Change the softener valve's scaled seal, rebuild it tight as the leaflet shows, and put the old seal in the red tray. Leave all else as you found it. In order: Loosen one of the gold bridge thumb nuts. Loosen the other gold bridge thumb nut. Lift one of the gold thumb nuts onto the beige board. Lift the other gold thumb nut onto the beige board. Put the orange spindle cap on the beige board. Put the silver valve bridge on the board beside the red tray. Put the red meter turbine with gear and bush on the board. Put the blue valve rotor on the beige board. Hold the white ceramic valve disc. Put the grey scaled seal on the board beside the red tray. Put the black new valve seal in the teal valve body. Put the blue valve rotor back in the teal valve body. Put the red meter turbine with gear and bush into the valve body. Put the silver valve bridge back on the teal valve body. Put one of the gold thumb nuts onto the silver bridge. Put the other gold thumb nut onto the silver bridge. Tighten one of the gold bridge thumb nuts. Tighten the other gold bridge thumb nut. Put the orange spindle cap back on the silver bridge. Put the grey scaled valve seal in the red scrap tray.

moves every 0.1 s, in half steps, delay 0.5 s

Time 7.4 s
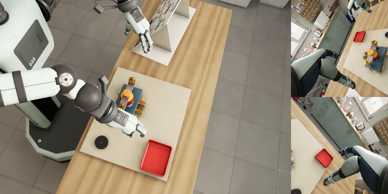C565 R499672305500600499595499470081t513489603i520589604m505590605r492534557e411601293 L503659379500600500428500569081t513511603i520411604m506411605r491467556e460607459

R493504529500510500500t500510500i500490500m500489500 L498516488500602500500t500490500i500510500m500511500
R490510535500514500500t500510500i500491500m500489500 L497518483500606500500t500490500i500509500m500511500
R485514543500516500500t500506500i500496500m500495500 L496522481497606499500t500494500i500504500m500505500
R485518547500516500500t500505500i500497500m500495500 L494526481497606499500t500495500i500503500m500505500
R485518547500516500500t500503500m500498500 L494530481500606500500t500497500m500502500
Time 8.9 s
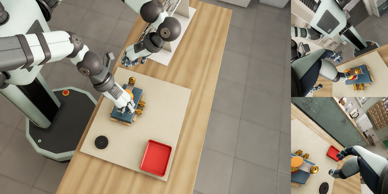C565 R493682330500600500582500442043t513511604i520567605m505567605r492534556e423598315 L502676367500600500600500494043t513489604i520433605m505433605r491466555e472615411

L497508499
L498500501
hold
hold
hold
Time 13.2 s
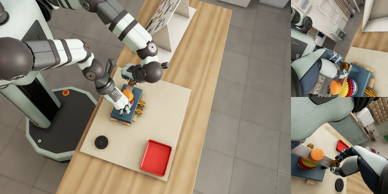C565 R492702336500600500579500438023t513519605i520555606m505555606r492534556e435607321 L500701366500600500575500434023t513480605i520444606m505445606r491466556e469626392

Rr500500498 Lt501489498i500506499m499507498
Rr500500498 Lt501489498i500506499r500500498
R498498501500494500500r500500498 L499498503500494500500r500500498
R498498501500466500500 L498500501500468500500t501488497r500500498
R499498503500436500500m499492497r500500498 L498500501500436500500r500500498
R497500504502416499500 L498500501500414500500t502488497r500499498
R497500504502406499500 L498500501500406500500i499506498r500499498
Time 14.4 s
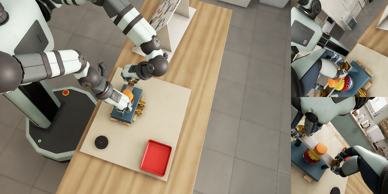C565 R492703336500600500599500483020t513522604i520555605m505555605r492534549e428607302 L500702366500600500598500478020t512478605i520445606m505446606r491465549e476625406

Lt502485496i498507498
R497498504500498500500 L498498501499498498500
Lt503485496m500507498
hold
hold
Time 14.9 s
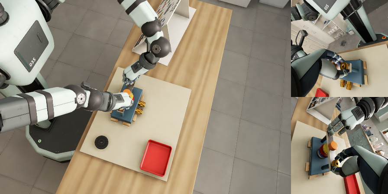C565 R492702336500600500584500554020t513521604i520554605m505554605r492535547e424614287 L500702365500600500587500549020t512478604i520445605m505446605r491464547e479622422

hold
R497500504500466500500t502521493i499492497m500491496 L497498504500466500500t502479493i499511497m500510496
R499500503500430500500t502523493m500490496 L497498504500428500500t502477492i499512496m500511495
R499498503500406500500t503524492i499491497m500489496 L497498504501406502500t502476492i498513496
R501498502500398500500t502524492 L497498504499398503500
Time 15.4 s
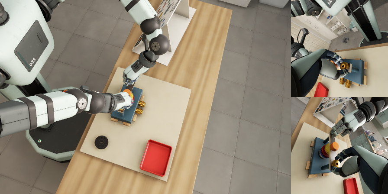C565 R492702336500600500583500556020t512521604i520554605m505554605r492536547e424614286 L500702365500600500586500551020t514478605i520444605m505446606r491464547e478621423

R501498502502394499500 L497498504498394501500
R501498502502394499500i498490497 L497498504500396500500
R500498500500410500500t499524492 L497498504500410500500
R501498502500430500500 L497498502500430500500
R501498502499460498500 L497498502500460500500
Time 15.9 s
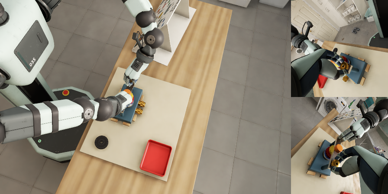C565 R492703336500600500544500590019t514521604i520553605m505554605r492536547e428619287 L500702365500600500549500587019t512478605i520445605m505447605r491464547e476617437

L498498501500486500500
hold
Rt497522492i499488496m500489495
hold
hold
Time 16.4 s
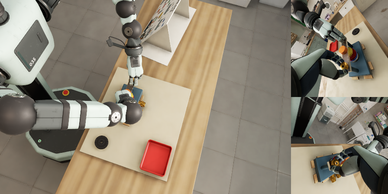C565 R492702336500600501466499594019t516522604i520555605m505554605r492536547e439623298 L500702366500600499472501596019t512478605i520445605m505446605r491464547e471612442

hold
R501500502500468500500 L496500500501466502500
R500500500500432500500 L496500500501430502500
R500500500499412498500 L496502500501410502500t505476491
R500500500499402498500 L496502500501402502500
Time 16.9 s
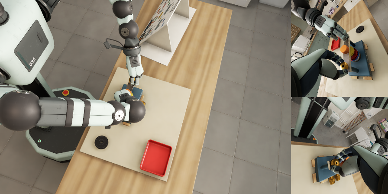C565 R492702336500600501463500593019t515523604i521554605m505554606r492536547e439623298 L500702366500600499470501595019t512478605i520445605m505446605r491464547e471612442

R500500500499398498500 L495504498500398500500e467474385
R500500500497402499500 L495504498500400500500
R500500500497414499500 L494504497501412502500
R500500500500434500500 L495504496501432502500
R500500500500462500500 L495504496500460500500
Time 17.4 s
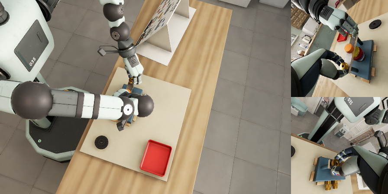C565 R492702336500600501423500563019t514523604i521555605m505555606r492536547e447626312 L500702366499600500427500568019t513478604i520445605m505446605r491464547e465605429

hold
hold
L496504497501500502500
hold
hold
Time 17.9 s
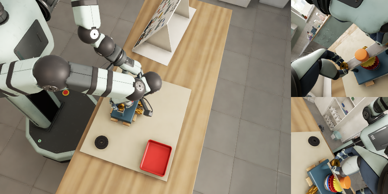C565 R491702336500600501400500492019t512523604i521554605m505555606r492536546e451629328 L500702366500600499400500499019t512478604i520445605m505446605r491464547e458603407

hold
R500500500499502498500t501511497i499494498m500493497 Lt502488497i499507498m500506498
R500500500499504498500t501500500i500499500m500499500 L496504497501502502500t500501500i500501500m500501500
Rt500499500i500501500m500501500 L496504497501504502500i500499500m500499500
R497500499500506500500 L496502497498506501500
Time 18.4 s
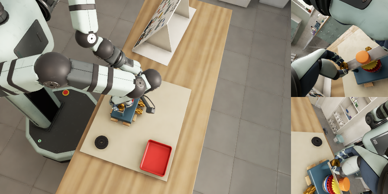C565 R491702336500600501401500490019t512523604i521554605m505556606r492536547e451629328 L500702366501600500400501496019t513477604i520445605m505446605r491464547e458603407

R497498499500514500500t500499500i500501500 L496500497498514501500t501500500i500499500m500499500
R498496501500526500500t500499500m500501500 L497498499500526500500t500501500i500499500m500499500
R497492499500550500500t500495500i500505500m500504500 L497494499500550500500t500505500i500495500m500495500
R496490500498574501500t500494500i499508499m500507499r500499504 L498492501500574500500t500507500i500493500m500491499r500501504
R497492502498592501500m500505499 L497494504499592498500t500505500i500495500
R497496502498600501500i499503500m500502499r500499504 L497496504499600498500t500502500m500497500r500501504e546532621
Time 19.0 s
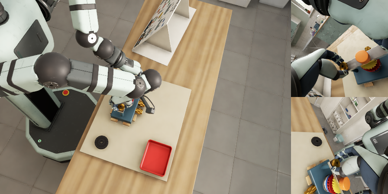C565 R492702336500600500400500494023t512521604i521556605m505558606r492536547e450629327 L500702366500600499400500500023t512480604i520443606m505444606r491464547e458603408

R497496502500604500500r500499505 L499496503499604498500r500501504
R498498501500606500500 L500496500499608498500r500501504
R497498499500606500500i500499500r500500503 L499498498499610498500r500501503
R496498497500606500500r500500502 L500498500499608498500
R497498499499606498500e440480435 L498498501500608500500r500500501
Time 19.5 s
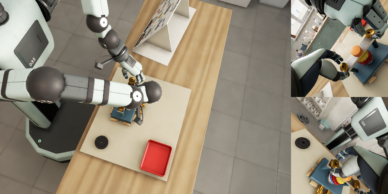C565 R492701336500600500415500553036t512516604i520564605m505564605r492535550e446626311 L500701366500600500418500558037t512486605i520437606m505435605r491465550e466605431

R497498502499608498500 L498498501500610500500
R498500501500608500500 L498500501500610500500
R498500501500608500500 L497500502500608500500
R499500503498608501500 L497498502500608500500
R499498503498608501500e497468531 L497498502499608498500
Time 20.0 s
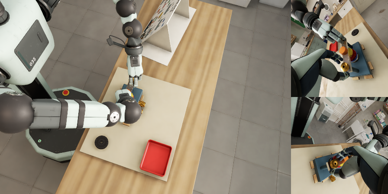C565 R492701335500600500498500600036t512515604i520564605m505564605r492534555e432619291 L500701366500600500503500600037t512486604i520436606m505436605r491466555e474615441

R499498503499606498500 L497500502500606500500
R498498501499604498500 L497500502500604500500
R500500500497604499500 L497500502500604500500
R501502502498604501500 L497502504499602498500
R500502504499594498500 L497506502499590498500
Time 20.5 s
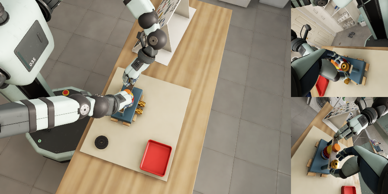C565 R491701335499600500583501555036t512515604i520564605m505564605r492534555e423611289 L501700366500600500586500550037t512486605i520436606m505436605r491466555e478621420

R499506503499576498500e536514583 L497508502502574499500
R498506501500548500500 L497506499502548499500
R497504499500522500500
R498500501 L497498499500502500500
hold
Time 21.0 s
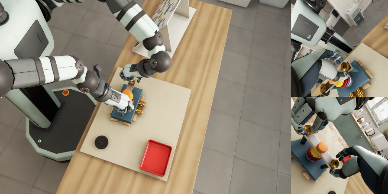C565 R491701336500600501593500464036t512515604i520564605m505564605r492534555e431604317 L500701366500600499591500458037t512486605i520436606m505436605r491466555e473626398

hold
hold
R497500499500498500500t501502500i500498500m500498500 L497500502t500497500i500503500m500503500
R497500499500496500500t501505500i500495500m500495500 L497500502500498500500t500495500i500506500m500505500
L497500502500496500500t500495500m500505500
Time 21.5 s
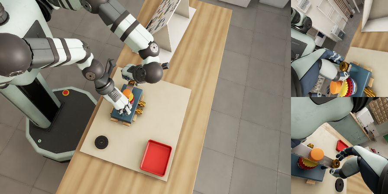C565 R491702336501600500579500438036t512515604i520564605m505564605r492534555e434606323 L500702365500600500575500434037t512486605i520436606m505436605r491466555e471627393

R498498501500498500500t500504500i500495500m500495500 Lt500495500i500506500m500505500
R498498501500498500500t500503500i500495500m500495500 L498500501500498500500t500496500i500506500m500505500
R498498501500496500500t500503500i500495500m500496500 L498498501500498500500t500496500i500506500m500505500
Rt500504500i500495500m500495500 L498498501500496500500t500501500i500501500m500505500
R498500501500498500500t500504499i499498499m500498499 Lt501492498i499506498m500503498
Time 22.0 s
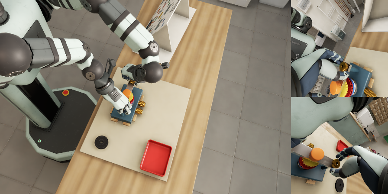C565 R491703336500600500580500440030t513518604i520560605m505561605r492534555e434606323 L500702366500600500576500435030t512482605i520441606m505440605r491466555e471627393

R498500501500498500500t501512497i499495498m500495498r500500498 L498500501499498498500t502483495i499510497m500507497r500500498
R497500502500496500500t502520493i498491497m499491496 L498498501499496498500t503476492i498513496m500510495
R497498502500486500500t502521493i499490497r500500497 L498498501500486500500t502481494i498511496m500508496r500500498
R498498501500472500500t502521493i499488497m500489496 L498498501500474500500m500509496r500500498
R498498501500446500500m500489496r500500498 L498498501500446500500t502481494r500500498
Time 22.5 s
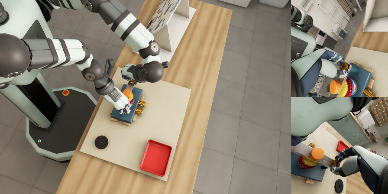C565 R491702336500600500581500441022t513521605i520555606m505556606r492534555e433606322 L500702366499600500578500437023t512480605i520445606m505445606r491466555e471627394

R498500501503418501500t501521493r500500498 L498498501500418500500t503481494r500500498
R497500502503402501500r500500498e463498413 L498498501500400500500
R497500502502394499500e463494443 L498496501500394500500t504479493i498512496m499510496r500500498
R497500504502388499500m500490496r500500498 L499498503500390500500r500499498
R497498504502386499500 L499498503498388501500r500499498e508478603
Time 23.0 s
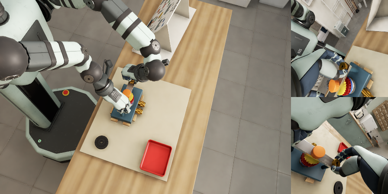C565 R491703336500600500589500455019t513523604i520555605m505555605r492534552e431605315 L500702366500600500586500449020t512478604i520446605m506445605r491466552e474627398

R498498501502382499500 L500498500498384501500r500499498
R498498501502380499500r500501498 L498498501500380500500
R498498501501378497500 L499498503501380502500
R498498501501380497500 L498498501500380500500
R498498501502380499500 L498500501500380500500r500499499
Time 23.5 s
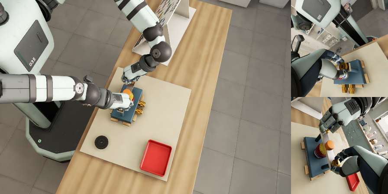C565 R492702335500600500589500545019t512523604i521554605m505555605r492534549e424608295 L500702366500600500591500541019t512477604i520446605m505445605r491465549e479621422

R498498501500380500500r500501500 L498500501500380500500e476474511
R497498499500384500500 L499500503500384500500
R497498499500390500500 L499500503500390500500e480468445
R497498499499396498500 L498500501501396502500
R497498499499398498500 L498502501501398502500
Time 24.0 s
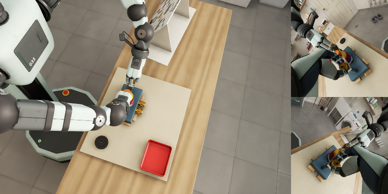C565 R492702335500600500500500600019t513523604i521554605m505555605r492535547e436618297 L500702366500600500505500600019t512477604i520446605m505445605r491465548e473614442

R497498499500404500500 L497502502502402499500
R497498499500414500500 L497500502502410499500
R497498499500428500500 L497500504501424502500
R498496501500458500500 L497502504501454502500
hold
